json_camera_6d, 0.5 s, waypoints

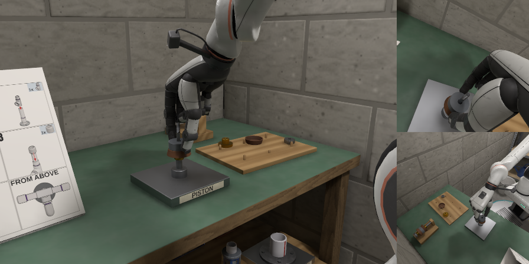R -41 16 759, -12 97 22, -47 -25 85, 27, tips 22 33 177, 21 99 178, 9 64 89, -15 61 79, -31 59 72. Base. Camera 1095, -1 -96 -28
{"arm": {"position": [-0.041, 0.016, 0.759], "rotation": [-0.874, 0.002, -0.485, -0.471, -0.245, 0.847], "gripper": 0.027, "thumb": [0.022, 0.033, 0.177], "index": [0.021, 0.099, 0.178], "middle": [0.009, 0.064, 0.089], "ring": [-0.015, 0.061, 0.079], "little": [-0.031, 0.059, 0.072]}, "base": [0.000, 0.000, 0.000]}

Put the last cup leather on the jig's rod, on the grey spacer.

{"arm": {"position": [-0.041, -0.007, 0.752], "rotation": [-0.874, 0.003, -0.486, -0.471, -0.246, 0.847], "gripper": 0.030, "thumb": [0.022, 0.030, 0.177], "index": [0.021, 0.101, 0.178], "middle": [0.009, 0.061, 0.103], "ring": [-0.015, 0.057, 0.091], "little": [-0.030, 0.055, 0.080]}, "base": [0.000, 0.000, 0.000]}
